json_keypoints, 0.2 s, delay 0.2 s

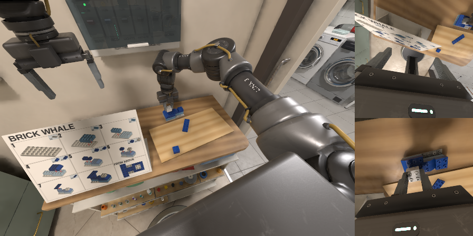R 649 -209 82, 2 0 -100, 0 -100 0, 30. L 497 101 402, 0 0 -100, 0 -100 0, 110. Head -24 48. Camera 122 -33 598, 61 -27 -74, -41 -91 0
{"right": {"points": [646.7, -208.8, 201.6, 648.7, -183.5, 81.6, 648.6, -234.0, 81.6]}, "left": {"points": [496.6, 100.4, 522.2, 496.7, 35.6, 402.1, 496.6, 165.6, 402.2]}, "head": [-0.419, 0.833]}

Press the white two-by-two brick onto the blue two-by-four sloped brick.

{"right": {"points": [648.5, -208.2, 195.4, 649.0, -189.0, 75.3, 648.9, -228.5, 75.5]}, "left": {"points": [497.3, 101.3, 521.8, 497.3, 36.3, 401.8, 497.2, 166.3, 401.8]}}
